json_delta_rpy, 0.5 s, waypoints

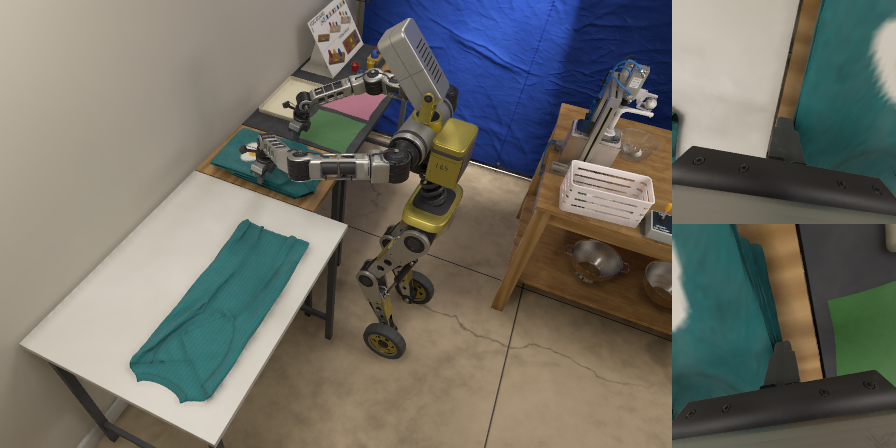R 614 -80 60, 21 1 -98, 8 -100 1, 0. L 592 217 60, 20 2 -98, 8 -100 -1, 0. Base. Camera -333 1387 1385, 31 -61 -73, -87 -48 4

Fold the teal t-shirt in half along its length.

{"right": {"position": {"x": -7.4, "y": 0.7, "z": 0.7}, "rotation": {"roll": 0.2, "pitch": 0.0, "yaw": 0.0}}, "left": {"position": {"x": -6.7, "y": -3.9, "z": 0.3}, "rotation": {"roll": -0.3, "pitch": -0.1, "yaw": -0.1}}}
